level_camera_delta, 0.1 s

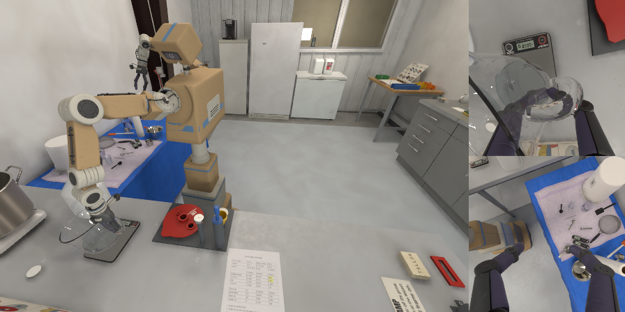R -660 359 1394, -22 92 -32, -83 0 56, 75, tips 0 -46 146, 0 45 147. L -505 686 495, -8 99 13, 94 12 -31, 0, tips 0 9 146, 0 -6 146. Base. Camera 807, -1 56 83, 100 1 0

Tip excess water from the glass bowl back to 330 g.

R500500500500500500499t500500500i500500500 L500498500500500506501t500477487i500528482
